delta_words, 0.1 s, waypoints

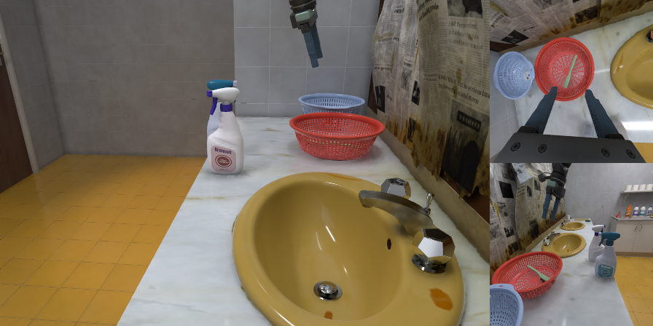R 202 98 1036, 32 93 17, -33 27 -90, 56. Camera 1224, 0 37 93, 100 1 0

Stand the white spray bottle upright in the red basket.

R left 81 down 8 near 34 tipnear 2 ccw 17 tipleft 1
